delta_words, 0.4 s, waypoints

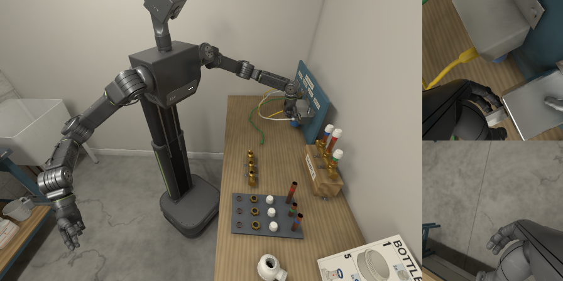R -444 606 239, 65 32 -69, -48 88 -4, 33, tips 13 16 104, 20 62 105, 6 62 105, -8 34 56, -18 33 50. L 475 725 985, 18 70 -70, 4 -71 -70, 21, tips 12 -21 104, 26 -54 105, 6 -55 106, -9 -35 47, -19 -35 43. Base. Camera 1723, -3 66 75, 100 5 0

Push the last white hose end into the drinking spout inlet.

R right 0 tipaway 0 open 1t500499500i500501500m500500500r499500500l500500500 L left 6 down 3 near 9 cw 2 tipleft 1t500499500i495497500m499499499r500501507l501502506 B500500500
